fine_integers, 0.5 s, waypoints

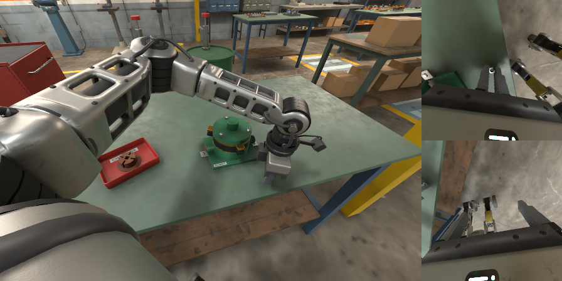R 342 -215 1067, 0 0 -100, 0 -100 0, 110. L 431 68 868, 0 0 -100, -95 -32 0, 12. Base. Head 34 43. Camera 109 46 1271, 61 41 -68, 56 -83 0
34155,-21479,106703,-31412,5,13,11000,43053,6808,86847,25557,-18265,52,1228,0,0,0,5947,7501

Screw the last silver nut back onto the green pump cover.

34144,-21480,106708,-31412,4,10,11000,44346,8895,93148,29799,-9972,81,0,-3,4,-1,5941,7500
